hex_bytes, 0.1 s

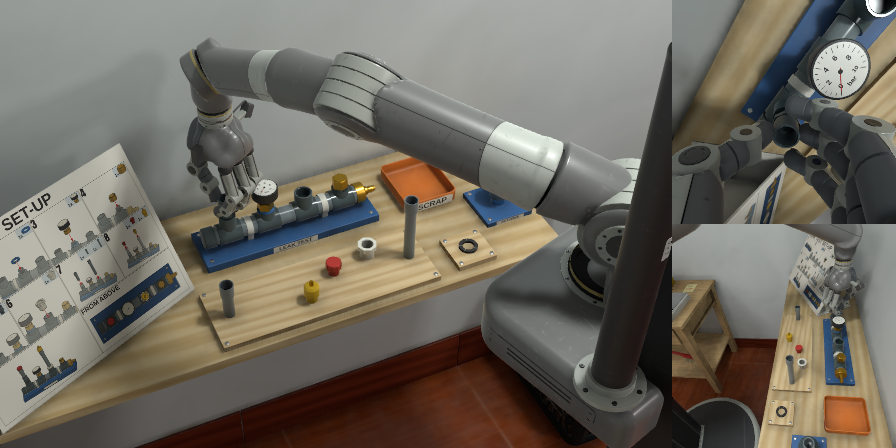R -217 1277 1436, 0 100 0, 83 0 -55, 22, tips 0 -21 176, 30 10 175, 0 24 179, -30 11 175. Base. Camera 1395, -1 68 73, 100 1 0

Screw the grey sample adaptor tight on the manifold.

80581680C800800800F4F8007D981080080080080083280F800800800800800800
